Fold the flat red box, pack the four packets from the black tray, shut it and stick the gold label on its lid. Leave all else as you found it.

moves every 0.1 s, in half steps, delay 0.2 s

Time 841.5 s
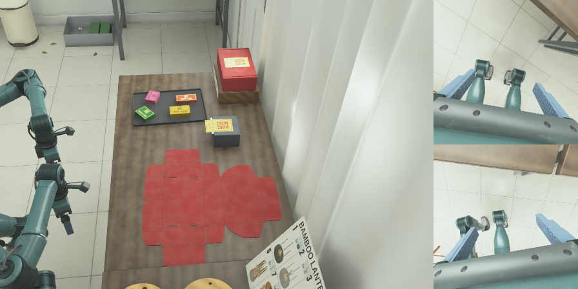C544 R386798468500600501543501410110e381756393 L363802523500600500543500410110e330756590

hold
B503501497
B512502491
B524504481
B536506472
B547507464
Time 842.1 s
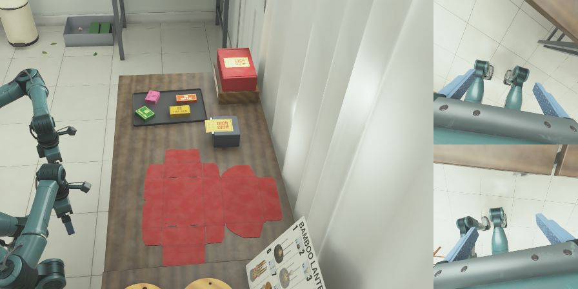C544 R389798468500600501541501409110e382756393 L368802523500600500541500409110e337756592

B555508459
B561509453
B564509450
B564508450
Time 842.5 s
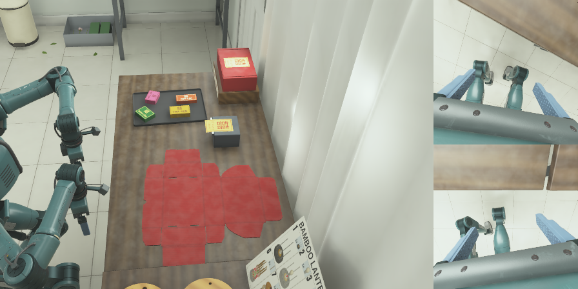C544 R406798468500600501529501404110e390756394 L391802525500600500529500404110e369756597

B563508451
B559508454
B553508459
B545507465
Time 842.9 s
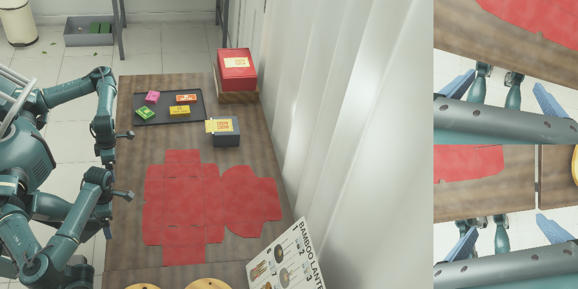C544 R425798464500600501515501401110e399756394 L419802524500600500515500401110e407756598

B535506473
B523504482
B511502491
hold
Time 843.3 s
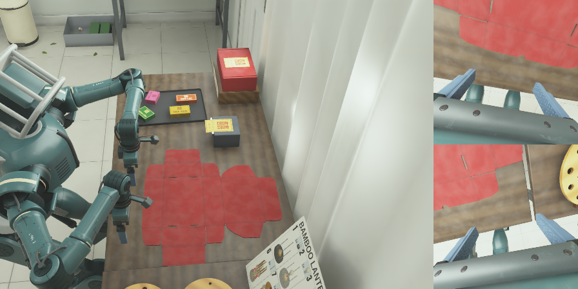C544 R437798461500600501506501400110e404756393 L436802521500600500507500400110e430756596

hold
hold
hold
hold
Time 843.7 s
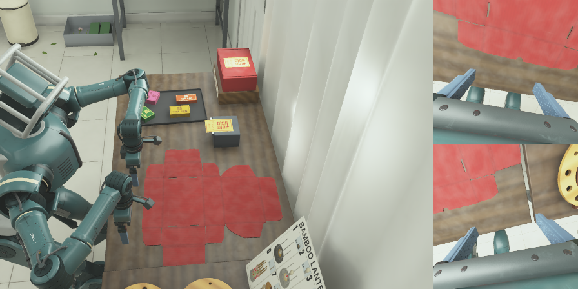C544 R437798461500600501506501400110e404756393 L436802520500600500506500400110e431756595

R536506501500500500460 L533504523500500500460
R574512503500500500460 L566508549500500500460
R600518504500500502460 L590512565500500500460
R610518504500500500460 L597512570500500500460
R614518502498500500460e554498546 L601512572500500500460
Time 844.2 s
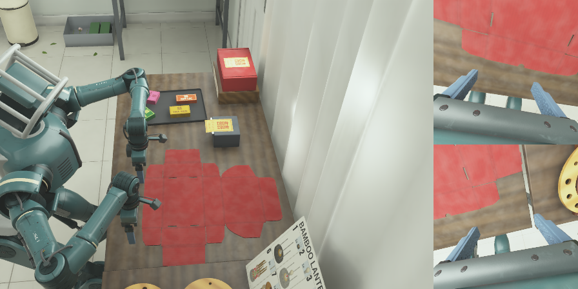C544 R447800462500600501506501400095e410756398 L445803527500600500506500400093e429758601

R616518502498498500460e556498552 L603512574500500500460
R618518504500498498460e554500556 L603512574500500498460
R618520504500500498460 L603512574502500498460
R616518502498500498460 L601512574502500498460
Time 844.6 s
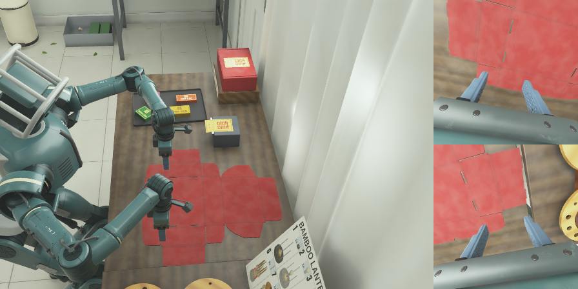C544 R472804463499600501507501400059e422756409 L467805543500600499506500400057e427761606

R616520504498500498460 L601512572500500498460
R608532504500500498464 L599520570500500498465
R596546504 L592532564
R568568501 L566560545
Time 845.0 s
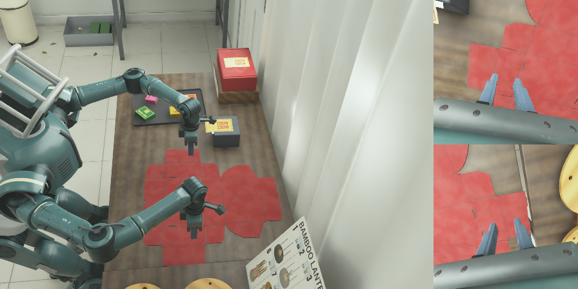C544 R496808464499600500506500400023e434759426 L489808559500600500506500400021e429762602

R534588501 L537588525
R512584500 L516588509
R504566498500498500500 L506570500
R500546500 L502550498
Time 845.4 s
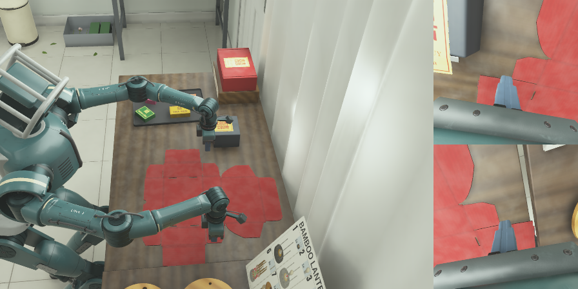C544 R508823464500600500506500400000e438767436 L501823567500600500506500400000e432770596

R500536500 L500538500
R500520500 L500520500
hold
hold
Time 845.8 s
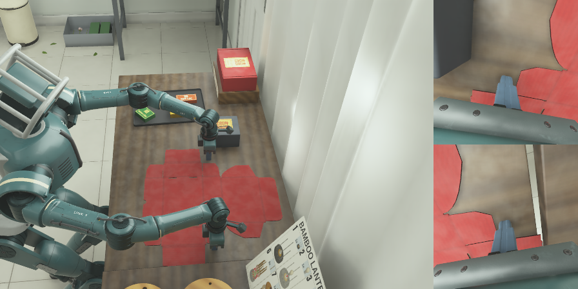C544 R509831464500600501507501400000e439771436 L501833567501600500506500400000e432773596

R501510516498502502500 L505504482
R503506530 L507502466
R505504532 L507500468
R501502516502500500500 L505498486
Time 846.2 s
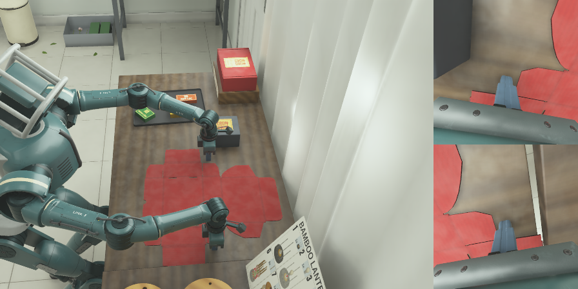C544 R509831465500600499506499400000e439771439 L502832565500600500507500400000e432773593

R502496512 L502492490
R502486512 L500482488
R499472516 L501470486498502500500
R499464518 L501464482
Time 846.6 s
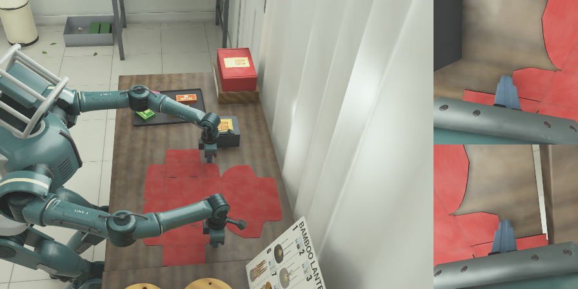C544 R509831467500600499505499400000e440770439 L502832564500600501507501400000e433773592

R499462524 L501462476
R499462530 L501462470
R499464536 L501466464
R499470534 L501472466
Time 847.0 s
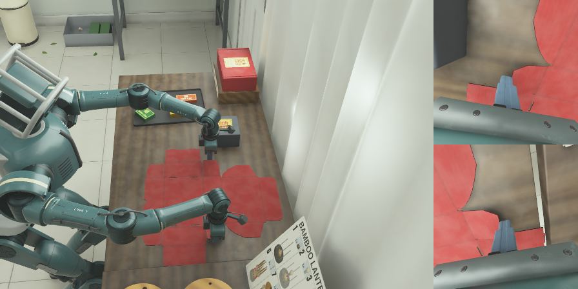C544 R509824469500600499505499400000e440766440 L502824562500600502506502400000e433769590

R499478516 L501478482
R500488494506498500500 L498486506494500500500
R495510472518500501500 L491512528482500499500
R490536460532500501500 L485538539468500499500
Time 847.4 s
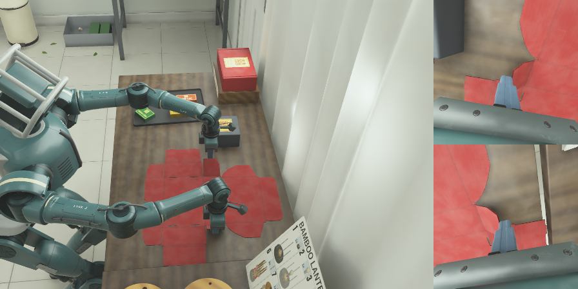C544 R509818472500600500506500400000e440764441 L503819558500600500506500400000e433766589

R489556464540500502500 L487556536460500498500
R493556476538500501500 L491554524462500497500
R496534488524500501500 L496534510476500497500
R498512496
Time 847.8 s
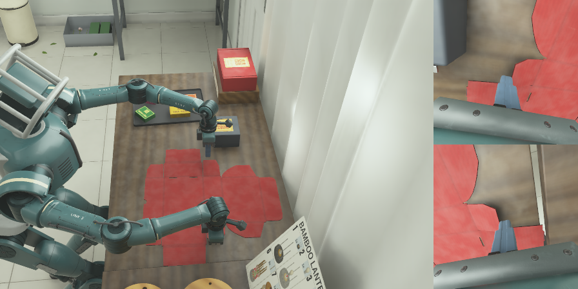C544 R507826465499597523506523403000e436772429 L500827565501597478506478403000e428775605

R500500502
L500500502
R500502502 L500502500
R502504512496500502500 L500504488504500502500
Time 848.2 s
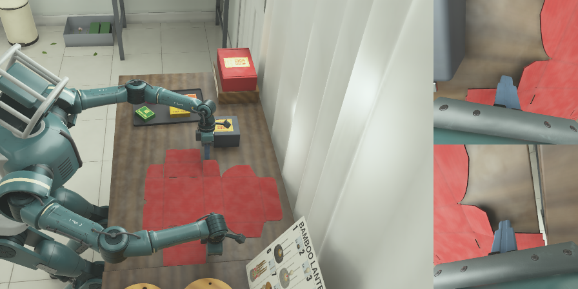C544 R507829464499596529506529405000e435773428 L500829566502596471506471405000e427777606

R501504526494500502500 L503504476506500502500
R501490530502500502500 L503490472498500500500
R501476528512500500500 L501476474488500500500
R501472526524500501500 L501472474476500499500
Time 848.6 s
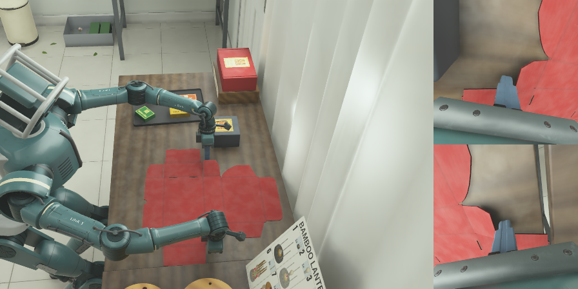C544 R507829468498596527506527404000e436773431 L500830563501596473506473404000e429776604

R499476530530500501500 L501476470470500499500
R499480534524500501500 L503480466476500499500
R497478536514500501500 L503478464486500499500
R496480546 L502480454
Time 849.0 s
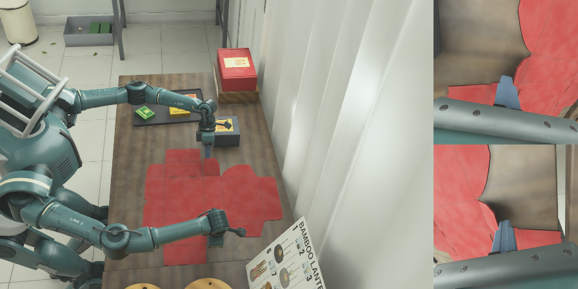C544 R507824473497590543505543410000e436774430 L500824558502590457506457410000e428777605

R498488554 L504490446
R498502560 L504502440
R498516560 L504514440
R498532556504500500500e507512524 L504532444496500500500
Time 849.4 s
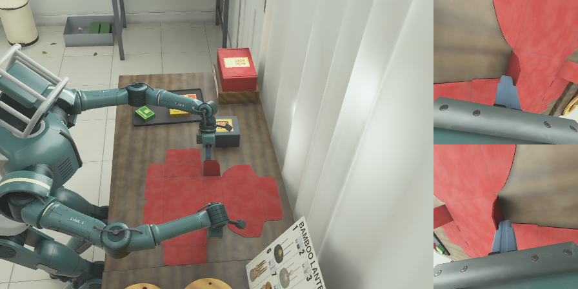C544 R506820484497588547505547412000e437774433 L501821547502588453506453412000e430777599

R498544548508502500500e503522518 L504544452492500498500
R497544532510500500500e504524512 L501544468490500500500
R497530518508500500500e502518506 L501528482
R500484510496500500500 L500484490504500500500
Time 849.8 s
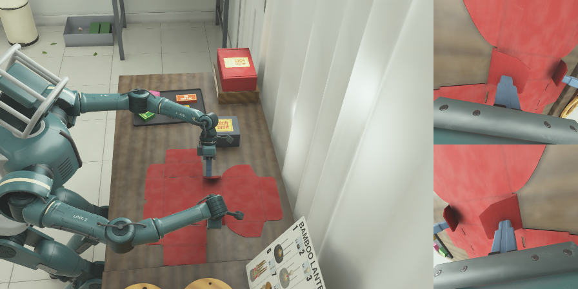C544 R506827495497587550505550413000e438777437 L502828536503587450506450413000e431781593

R500442506484500499500 L498440494516500501500
R494406498474500499500 L492406504526500501500
R481396485468500499500 L478396511532502501500
R451426470468500499500 L447428524532500501500
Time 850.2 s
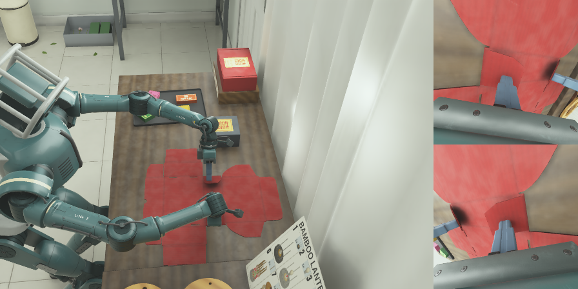C544 R506821496497589545505545411000e439770439 L502821534502590456506455411000e433774592

R422462453470500497500 L417464537530500503500
R404488442472500499500 L396490548526500503500e469478587
R398498438476500499500 L390500550524500503500e465482583
R398510432478500499500 L390514556522500503500e461494579
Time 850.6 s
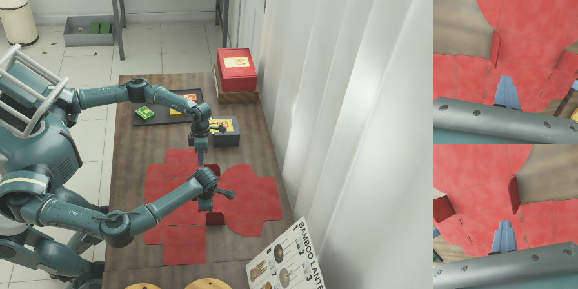C544 R493808489499597523506523403000e434761426 L488808540501597477506477403000e429765603

R403522428482498499500 L396524560518500503500e457500574
R405530424484498501500 L398532564514500503500
R407534426486500501500 L400536562514500505500
R420548437488500502500 L414550553512502504500
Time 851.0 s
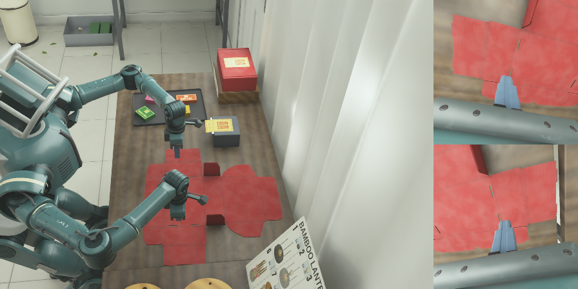C544 R472811474500600508506508400000e423760409 L466811553501600492506492401000e420764620

R440566454492500502500 L434566540508502502500
R467570475496500502500 L463572525506500502500
R486564489e492516492 L486566509
R498552498 L498552502
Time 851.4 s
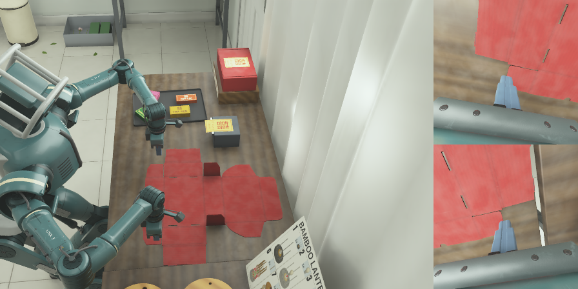C544 R457824462500600500506500400000e414765399 L449825563500600500506500400000e412769629

R500538500 L500538500
R500520500 L500522500
R500508500
hold
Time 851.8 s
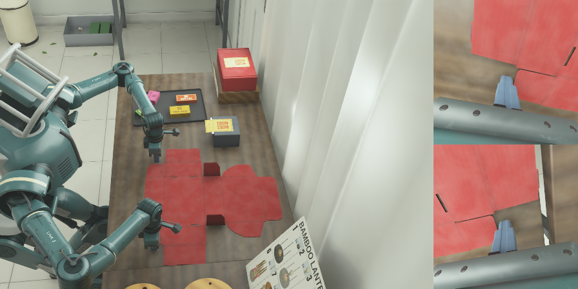C544 R456832462499600500506500400000e414767400 L449832563500600501506501400000e412772629

hold
R497504516 L502504488
R497502528 L505500476
R497502526 L503500478
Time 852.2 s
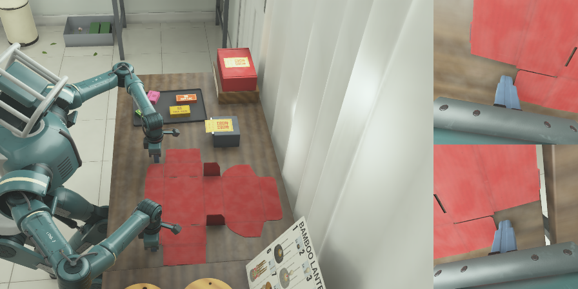C544 R456832462500600500505500400000e415767400 L449832563500600501506501400000e412772628

L500498490
R499494514 L500490490
R499484514 L500482488
R499472516 L501470484
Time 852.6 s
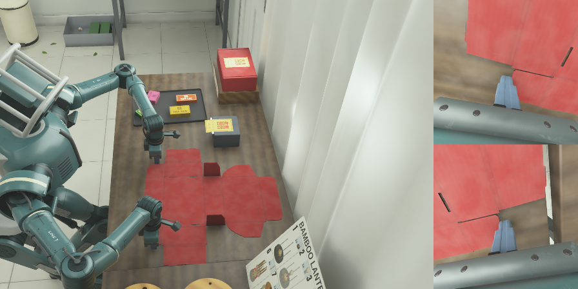C544 R456832464499600498505498400000e416767401 L449832561499600502507502400000e414772627

R497464518 L501464480
R497462524 L501462476
R499462530 L501462472
R499468534 L501466466
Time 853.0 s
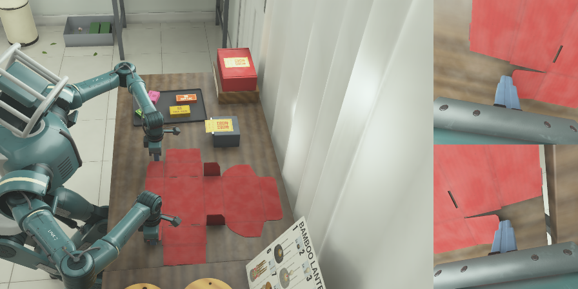C544 R456825466500600498505498400000e417764402 L449825560499600503506503400000e415769626

R499474534 L501472468
R499480516 L501478484
R502488494506500500500 L500488508494500500500
R501512470518500501500 L499512530480500499500
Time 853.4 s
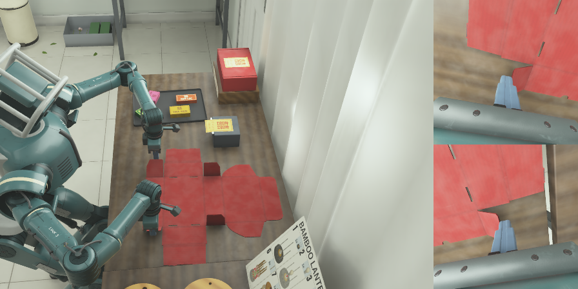C544 R455818470499600499506499400000e419762404 L449818555499600502506502400000e417766623

R500538460532500501500 L496538540466500497500
R499556464540500502500 L497554536460500496500
R501554476538500501500 L499554524464500497500
R500534488522500501500 L500534512478500499500
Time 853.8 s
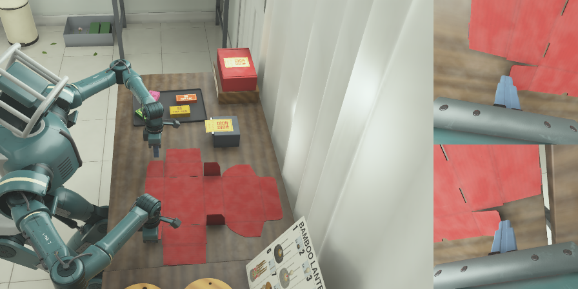C544 R456825463498598519506519402000e408767395 L449825562501598481506481402000e405773635

R500510496508500500500 L500512504492500500500
R500500500
hold
hold
